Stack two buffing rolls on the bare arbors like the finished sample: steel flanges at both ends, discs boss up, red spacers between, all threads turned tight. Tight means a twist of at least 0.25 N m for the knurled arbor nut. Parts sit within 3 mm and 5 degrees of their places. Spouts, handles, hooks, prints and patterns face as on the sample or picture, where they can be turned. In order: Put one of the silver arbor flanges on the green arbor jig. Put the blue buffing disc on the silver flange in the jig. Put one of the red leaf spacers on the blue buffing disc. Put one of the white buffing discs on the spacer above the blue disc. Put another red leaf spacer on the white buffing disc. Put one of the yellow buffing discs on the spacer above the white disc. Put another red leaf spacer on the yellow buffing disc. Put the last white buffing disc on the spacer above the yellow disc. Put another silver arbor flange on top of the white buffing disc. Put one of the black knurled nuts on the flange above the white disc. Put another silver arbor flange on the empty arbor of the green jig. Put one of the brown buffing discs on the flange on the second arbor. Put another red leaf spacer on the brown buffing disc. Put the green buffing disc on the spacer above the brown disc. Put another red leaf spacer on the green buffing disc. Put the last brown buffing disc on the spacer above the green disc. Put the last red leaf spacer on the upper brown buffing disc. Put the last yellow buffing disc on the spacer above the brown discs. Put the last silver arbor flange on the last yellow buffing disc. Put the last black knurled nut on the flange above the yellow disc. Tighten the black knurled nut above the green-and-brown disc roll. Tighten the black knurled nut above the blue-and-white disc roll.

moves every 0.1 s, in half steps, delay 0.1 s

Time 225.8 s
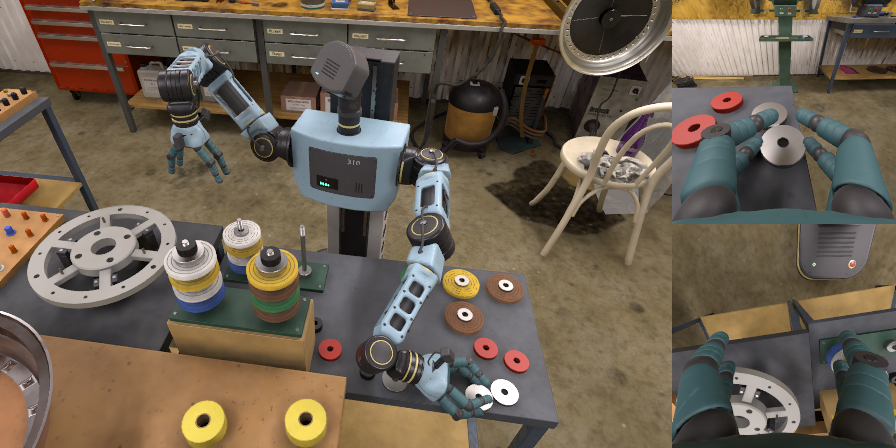C541 R415653479500600500595500470112t519434631i519566631m481566631r481434631e411616553 L571698355593530481480501402000t519513626i519497622m481469631r481529631e555667432

hold
Lm500504500
Lm500505500r500496499
L502496501499506502500r500495499
L503490502499510502500m500505500
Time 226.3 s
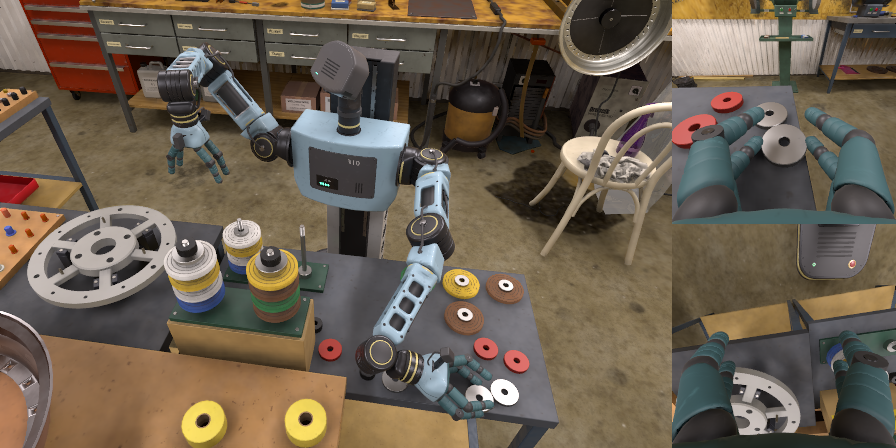C541 R414653479500600500595500470112t519434631i519566631m481566631r481434631e411616553 L571698355593531481480501402042t519529631i519471631m481468631r481532632e555667432

L502480504499518502500m500506500r500494500
L503470507498524499500m500506499r500494499
L500464510500528500500m500507499r500493499
L499460512500530500500
L489456522500536500500
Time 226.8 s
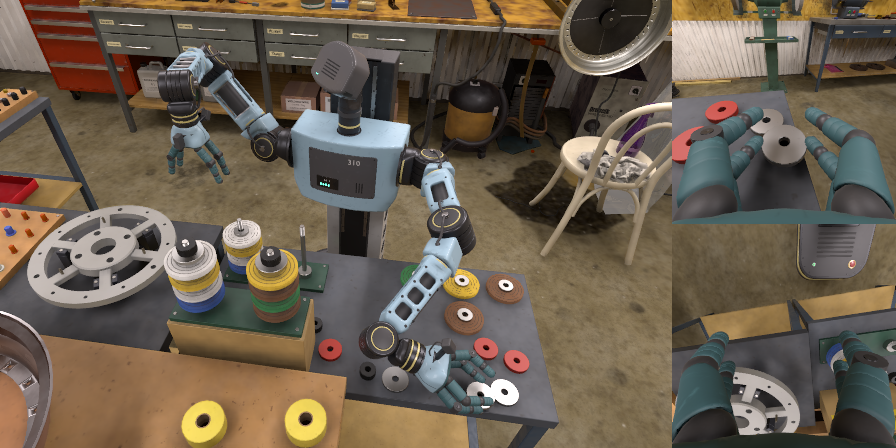C541 R415653479500600500595500470112t519434631i519566631m481566631r481434631e411616553 L571693355589530466465500406043t519529631i519471631m481469632r481532632e571658432

L477450535500540500500m500508499r500492499
L458444558500544500500m500508498r500492498
L444438578500546500500r500491498
L432436591500548500500m500509498e553438536
L428436596500548500500m500509498r500490498e543440536
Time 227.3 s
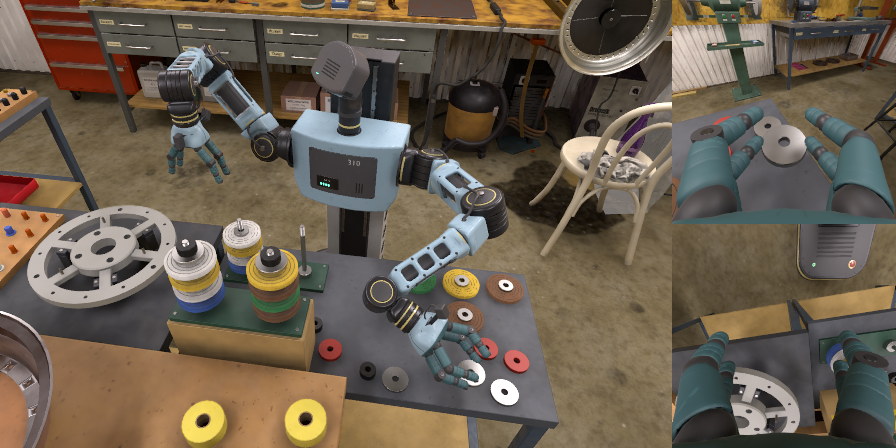C541 R415653479500600500595500470112t519434631i519566631m481566631r481434631e411616553 L563682365574530440437500422043t519529631i519471631m481469631r481532631e587647438

L427438595500548500500e534446535
L427438595502546501500m500510498r500490498
L428436593502546501500r500489498e524454535
L428436593501546498500e518450537
L428436593500548500500m500511498e516454536
